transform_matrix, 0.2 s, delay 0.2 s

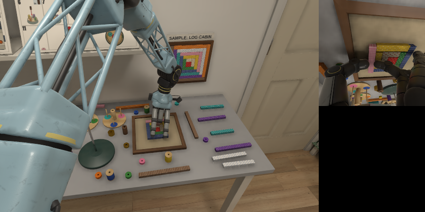R 755 21 24, -18 19 -97, -92 -39 10, 10, tips 0 -19 158, 30 114 165, 0 15 160, -30 114 165. Camera 92 -165 679, 75 19 -63, 25 -97 1
matrix: 0.356 -0.917 -0.180 0.755 -0.903 -0.387 0.185 0.021 -0.240 0.097 -0.966 0.024; gripper: 0.010; thumb: 0.000 -0.019 0.158; index: 0.030 0.114 0.165; middle: 0.000 0.015 0.160; ring: -0.030 0.114 0.165

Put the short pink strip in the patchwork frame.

matrix: 0.363 -0.914 -0.182 0.754 -0.900 -0.395 0.184 0.021 -0.240 0.097 -0.966 0.030; gripper: 0.013; thumb: 0.000 -0.020 0.158; index: 0.030 0.114 0.166; middle: 0.000 0.016 0.160; ring: -0.030 0.114 0.166
